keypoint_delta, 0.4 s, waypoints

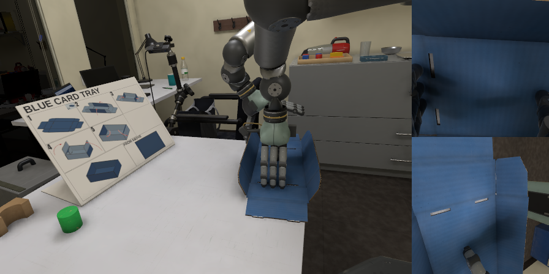R 201 310 786, 54 83 -15, 80 -56 -23, 126, tips 0 -100 126, 23 103 128, 0 102 129, -23 100 130. L 163 369 635, 1 100 -1, 31 0 95, 126, tips 0 75 145, 23 -73 147, 0 -74 147, -23 -73 147. Base. Camera 1127, -3 37 93, 100 9 0

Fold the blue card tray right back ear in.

R548507541510497496498495500t500497498i500500500m500500500r500501499 L498508500496500492504501507t500493503i500506502m500506502r500504501 B500500500
